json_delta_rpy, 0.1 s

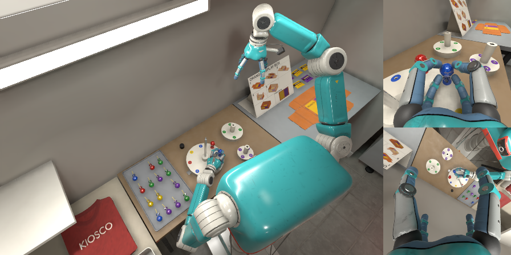R 402 -116 618, 0 0 -100, 0 100 0, 126, tips 0 -73 123, 72 0 123, 0 72 123, -72 0 123. L 390 -4 81, 58 -79 -20, -48 -53 70, 30, tips 0 21 123, 22 0 123, 0 -22 124, -21 0 123. Base. Camera -134 410 1163, 56 -26 -79, -45 -89 -3

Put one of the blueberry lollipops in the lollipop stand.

{"left": {"position": {"x": -5.7, "y": 6.1, "z": 3.7}, "rotation": {"roll": 1.2, "pitch": -0.3, "yaw": -1.4}, "grip": 0.30}}
